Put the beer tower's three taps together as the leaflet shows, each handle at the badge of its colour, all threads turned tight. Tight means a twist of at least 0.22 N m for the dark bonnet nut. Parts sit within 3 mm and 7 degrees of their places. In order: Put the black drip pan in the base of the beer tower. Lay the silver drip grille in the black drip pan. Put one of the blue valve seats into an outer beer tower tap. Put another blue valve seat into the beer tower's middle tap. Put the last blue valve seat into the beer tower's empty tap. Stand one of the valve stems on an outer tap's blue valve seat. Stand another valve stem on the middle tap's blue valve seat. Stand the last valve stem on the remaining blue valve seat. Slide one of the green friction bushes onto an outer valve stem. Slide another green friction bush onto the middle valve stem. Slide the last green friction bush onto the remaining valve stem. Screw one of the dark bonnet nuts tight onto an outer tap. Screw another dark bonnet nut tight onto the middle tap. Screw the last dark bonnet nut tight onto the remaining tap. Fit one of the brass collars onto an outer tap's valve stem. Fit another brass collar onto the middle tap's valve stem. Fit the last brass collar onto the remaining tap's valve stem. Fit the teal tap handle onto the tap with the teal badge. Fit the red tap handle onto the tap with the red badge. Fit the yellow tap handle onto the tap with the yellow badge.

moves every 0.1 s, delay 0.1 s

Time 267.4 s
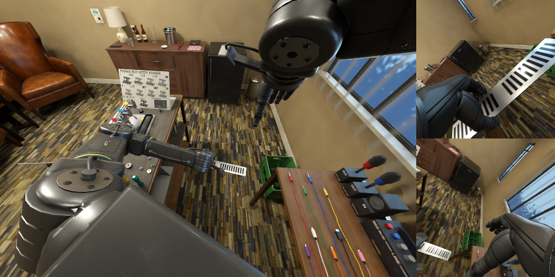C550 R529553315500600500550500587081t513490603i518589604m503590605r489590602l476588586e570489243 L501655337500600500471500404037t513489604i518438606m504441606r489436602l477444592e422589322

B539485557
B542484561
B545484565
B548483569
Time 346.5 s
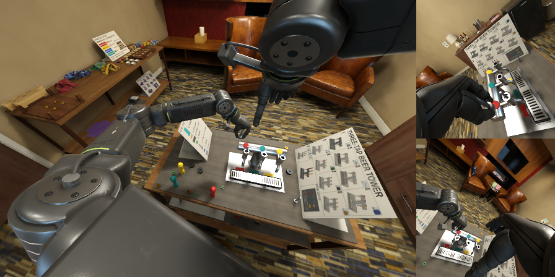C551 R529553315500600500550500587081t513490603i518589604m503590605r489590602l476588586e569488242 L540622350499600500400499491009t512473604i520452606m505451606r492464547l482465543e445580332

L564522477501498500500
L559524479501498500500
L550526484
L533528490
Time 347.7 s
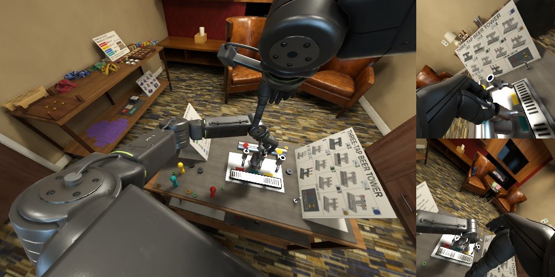C551 R528553315500600500550500587081t513490603i518589604m503590605r489590602l476588586e569488242 L565637343500600500401500488009t513474605i520452606m505451605r492464547l482465543e469588328

hold
L499500499
hold
hold
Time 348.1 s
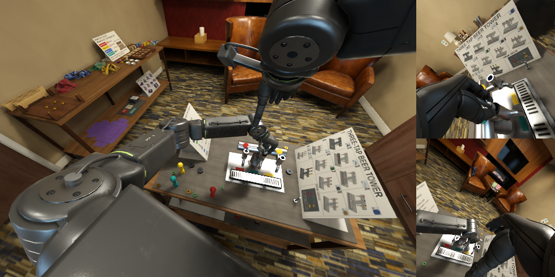C551 R528553315500600500550500587081t513490603i518589604m503590605r489590602l476588586e569488242 L565638343500600500401500488009t514474605i520452606m505451605r492464547l482465543e469588328

hold
Lt500488496m499505498
L499500499499500499500
L499500499497500498500
L499501499
L499502498
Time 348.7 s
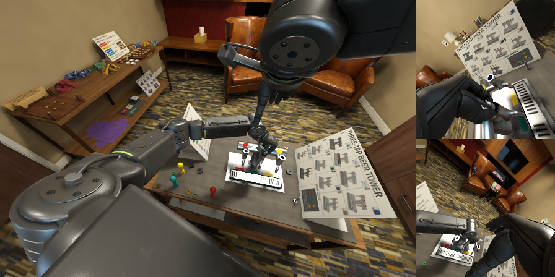C551 R528553315500600500550500587081t513490603i518589604m503590605r489590602l476588586e569488242 L565638343501600498401501488009t513473605i520452606m504451606r492464547l482465543e468588327

L500503498
L500503498
L500503498
L500502498
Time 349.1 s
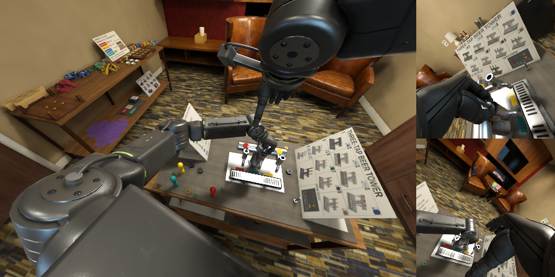C551 R528553315500600500550500587081t513490603i518589604m503590605r489590602l476588586e569488242 L565639343502600498401501488009t513473605i520452606m504451606r492464547l482465543e468589327

L499503499
L499503499
hold
L500499499
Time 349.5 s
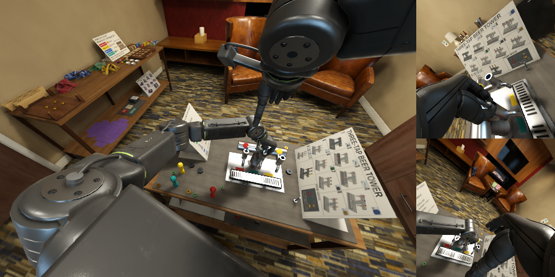C551 R528553315500600500550500587081t513490603i518589604m503590605r489590602l476588586e569488242 L565640343502600498401502488009t513473605i520452606m504451606r492464547l482465543e469590327

hold
hold
hold
hold
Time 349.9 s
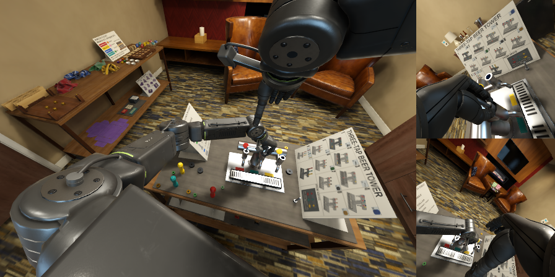C551 R528553315500600500550500587081t513490603i518589604m503590605r489590602l476588586e569488242 L565640343502600498401501488009t513473605i520452606m504451606r492464547l482465543e469589327

hold
L499499499t500494499i500504499m500502499
Lt500501500i500501500m500501500
Li500499500m500499500
Lt500501500i499498500m500498500
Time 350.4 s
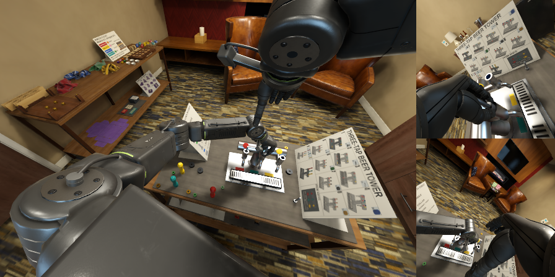C551 R528553315500600500550500587081t513490603i518589604m503590605r489590602l476588586e569488242 L565640343502600498401501488011t512475605i520452607m504451606r492464547l482465543e468589327

Lt500501500i499497500m500497500
Lt500502500i499497500m500497500
Lt500507499i500489499m500492499r500500502l500500501
Lt500511500i500486499m500488500r500501503l500502504
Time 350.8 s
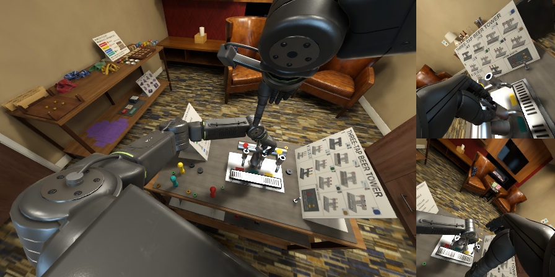C551 R528553315500600500550500587081t513490603i518589604m503590605r489590602l476588586e569488242 L565640343502600498401501488016t512477605i519448606m504447606r492464547l482465543e468589327

Lt500508500i501489499m501490500r500502504l500501503
Lt500504500r500501505
Li500499500l501501503
hold
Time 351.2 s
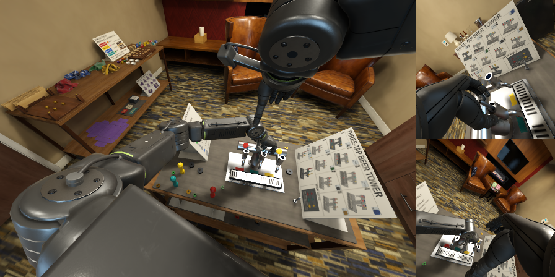C551 R528553315500600500550500587081t513490603i518589604m503590605r489590602l476588586e569488242 L565640343502600498401501488037t512485605i520436605m505436606r492466553l482466546e468589327

L500494498r500500502
L500486498l500500502
L500475499
L499466499501500500500
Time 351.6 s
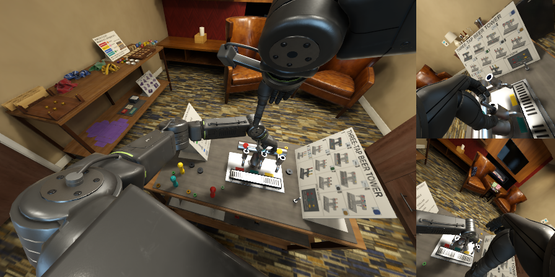C551 R528553315500600500550500587081t513490603i518589604m503590605r489590602l476588586e569488242 L565637343502600498401501488037t512486604i520436606m505436606r492466555l482467550e468588328

L499463499
L499468498502500501500
L500478498
L500488498501500501500
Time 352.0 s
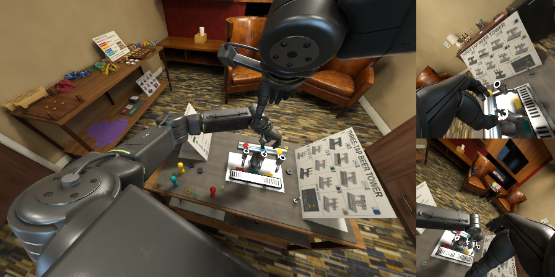C551 R528553315500600500550500587081t513490603i518589604m503590605r489590602l476588586e569488242 L565625343501600500401501488037t512486604i520436606m505436606r492466555l482467550e468583330

hold
hold
hold
B500499500
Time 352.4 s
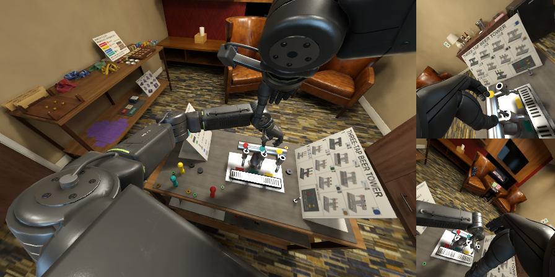C551 R528553315500600500550500587081t513490603i518589604m503590605r489590602l476588586e569488242 L565623343500600500401500488037t512486604i520436606m505436606r492466555l482467550e468583330

B501493500
B504481500
B507467500
B509456500
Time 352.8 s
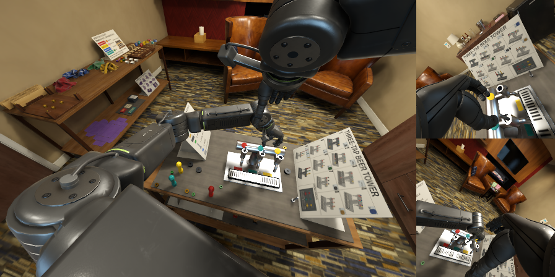C551 R530553314501600499550500587081t513490603i518589604m503590605r489590602l476588586e573488241 L566623342501600500401501488037t512486604i520436606m505436606r492466555l482467550e472583329

B510448500
B511444500
B511444500
B510448500
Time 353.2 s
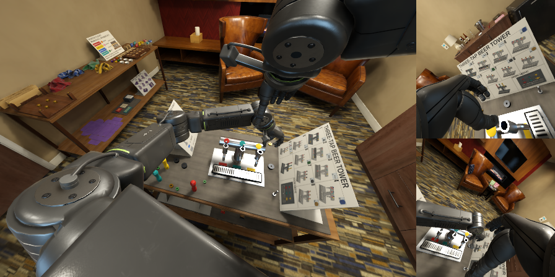C551 R528553315499600500550500587081t513490603i518589604m503590605r489590602l476588586e568488242 L564624343500600500401500488037t512486604i520436606m505436606r492466555l482467550e466583331

B509456500
B507466500
B504478500
hold
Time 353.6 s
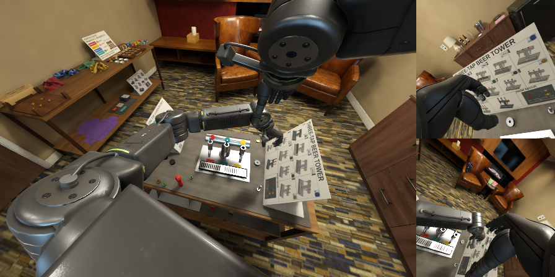C551 R528553315499600500550501587081t513490603i518589604m503590605r489590602l476588586e567488243 L564624343500600500401500488037t512486604i520436606m505436606r492466555l482467550e465583331

hold
hold
hold
hold
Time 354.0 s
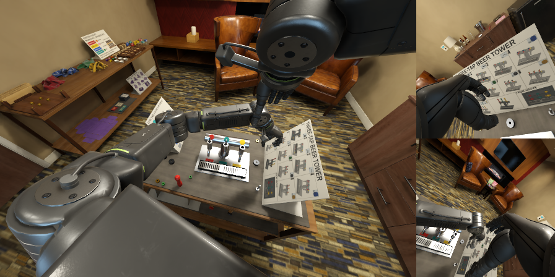C551 R529553315500600500550500587081t513490603i518589604m503590605r489590602l476588586e570488241 L565623343501600500401501488037t512486604i520436606m505436606r492466555l482467550e469583330

hold
hold
hold
hold
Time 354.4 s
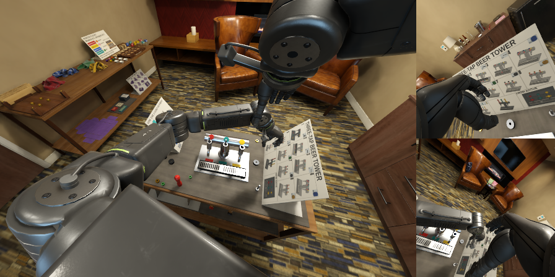C551 R528553315500600500550500587081t513490603i518589604m503590605r489590602l476588586e568488242 L564623343500600500401500488037t512486604i520436606m505436606r492466555l482467550e467583330

hold
hold
hold
L501509491500498500500
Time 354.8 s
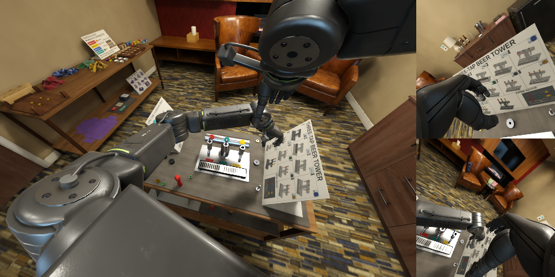C551 R528553315500600500550500587081t513490603i518589604m503590605r489590602l476588586e569488242 L565623343501600500401501488037t512486604i520436606m505436606r492466555l482467550e468583330

L500521483500495500500
L499536473500490500500
L498548467500485500500
L498555463500482500500
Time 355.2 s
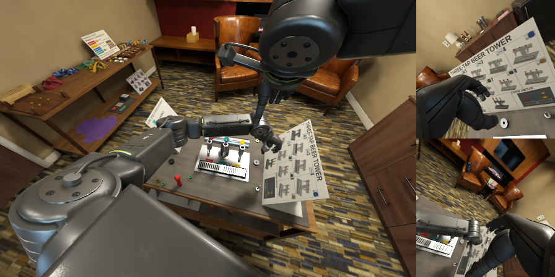C551 R528553315500600500550500587081t513490603i518589604m503590605r489590602l476588586e569488242 L564635335500600500403500477037t512486604i519436606m505436606r492466555l482467550e467590327

L498559463501480500500
L499561465501479500500
L499563467501479500500
L499563472500481500500e511534465
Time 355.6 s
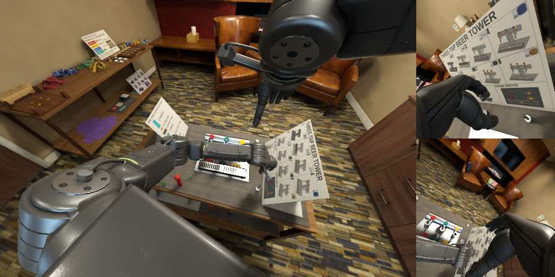C551 R528553315500600500550500587081t513490603i518589604m503590605r489590602l476588586e569488242 L564657323500600500412500453037t512486604i519436606m505436606r492466555l482467550e468604316

L499561478500484500500e512527467
L499551487501490500500
L498539493501495500500
L498523498
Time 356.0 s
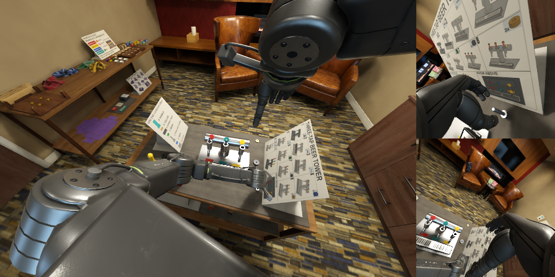C551 R528553315500600500550500587081t513490603i518589604m503590605r489590602l476588586e569488242 L564676318500600500420500440037t512486604i519436606m505436606r492466555l482467550e472613306

hold
hold
hold
L500508500
L499516500
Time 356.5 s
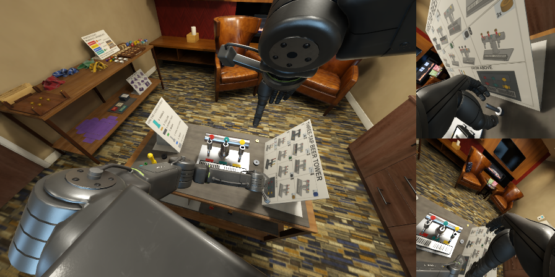C551 R528553315500600500550500587081t513490603i518589604m503590605r489590602l476588586e569488242 L564679318500600500420500440037t512486604i519436606m505436606r492466555l482467550e472613305

L499520500
L498519500
L499516500
L499513499
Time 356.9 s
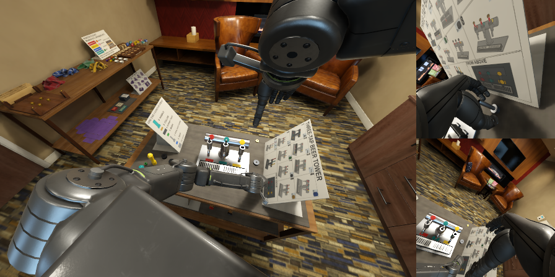C551 R528553315500600500550500587081t513490603i518589604m503590605r489590602l476588586e569488242 L563686318500600500420500440037t512486604i519436606m505436606r492466555l482467550e474615302

hold
L499503499
hold
hold
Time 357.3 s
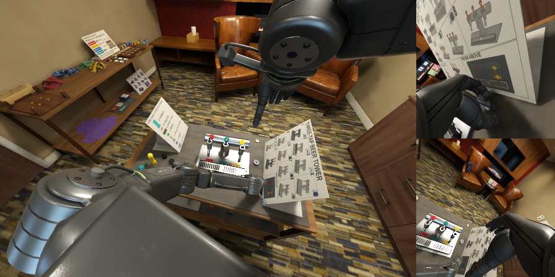C551 R528553315500600500550500587081t513490603i518589604m503590605r489590602l476588586e569488242 L563689318500600500420500440037t512486604i519436606m505436606r492466555l482467550e475615301

hold
Lt500495500i500505500m500506500
hold
Lt500495500i500506500m500506500
Lt500496500i500506500m500506500
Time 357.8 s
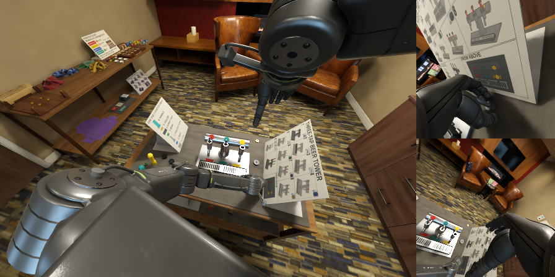C551 R528553315500600500550500587081t513490603i518589604m503590605r489590602l476588586e569488242 L563689318500600500420500440027t512481605i519441606m505442606r492466555l482467550e475615301

Lt500496500i500506500m500506500
Lt500496500i500506500m500506500
Lt500495500i500506500m500506500
Lt500495500i500506500m500506500
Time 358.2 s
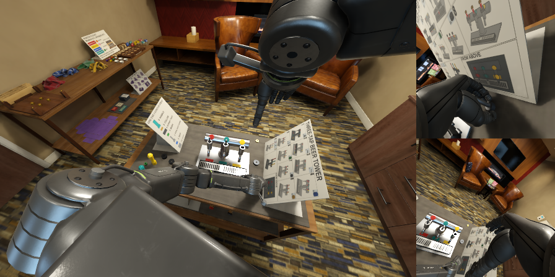C551 R528553315500600500550500587081t513490603i518589604m503590605r489590602l476588586e569488242 L563689318500600500420500440015t512476605i520448606m505449606r492466555l482467550e475615301

Lt500495500i500506500m500506500
Lt500498499i500502499m500502499
Lt501493498i500503498m500503498l500500499
Lt501488496i499504498m499504497r500500497l500500498
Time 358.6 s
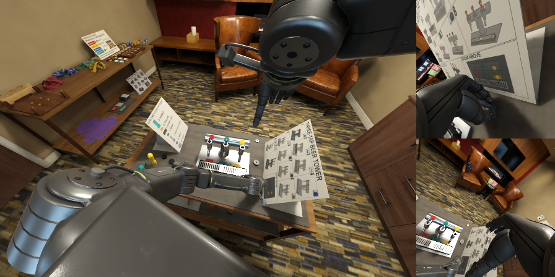C551 R528553315500600500550500587081t513490603i518589604m503590605r489590602l476588586e569488242 L563689318500600500420500440011t512475605i520451605m506452606r492466555l482467550e475615301

L500493499i499505498l501500498
L500482500t501489497i499506498m500505498l501500498
L497466504500501500500r500500498l501500498e489491519
L492453511500503501500r500500498l500500498
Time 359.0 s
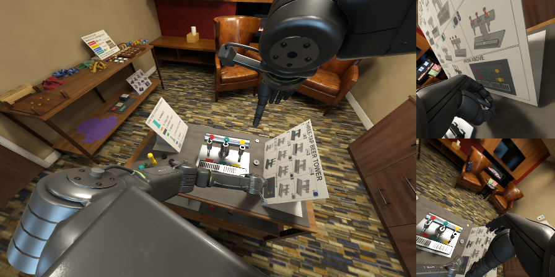C551 R528553315500600500550500587081t513490603i518589604m503590605r489590602l476588586e569488242 L563683319500600500420500440009t512474604i520451605m505452605r492466552l483467547e473614304

L487445518500505501500r500500498l500500498
L483442525500507500500
L479442530499508500500r499500498l500500498
L477443533499509500500
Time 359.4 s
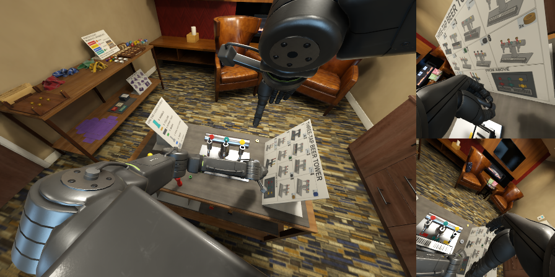C551 R528553315500600500550500587081t513490603i518589604m503590605r489590602l476588586e569488242 L558663327500600501416500446009t512474604i521451605m506452606r492466550l482467545e463607315

L476444535499509500500e473464533
L475446537500509501500r500499498l500499499
L474448539500508501500
L473450541499508500500
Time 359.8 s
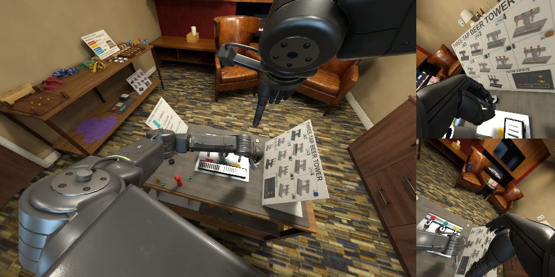C551 R528553315500600500550500587081t513490603i518589604m503590605r489590602l476588586e569488242 L549644340500600501410500456009t512474604i521451605m506452606r492465548l482466544e453594326

L475458538499506500500
L478470533500505500500
L485489522
L492506512
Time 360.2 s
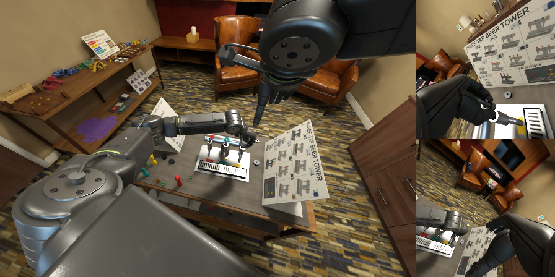C551 R528553315500600500550500587081t513490603i518589604m503590605r489590602l476588586e569488242 L541633352500600500408500462009t512474604i521451605m506452606r492465547l482466543e446586330

L497513503
L500510499
L500503499500500500500
Lt502490497i498507498r500499499l500499499
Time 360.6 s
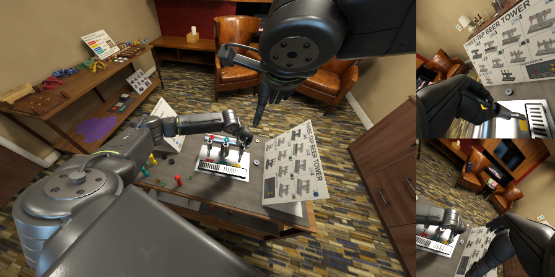C551 R528553315500600500550500587081t513490603i518589604m503590605r489590602l476588586e569488242 L540637354500600500407500462009t512474604i521451605m506452606r492465547l482466543e446587329

hold
hold
L500500498
L500501499502500499500
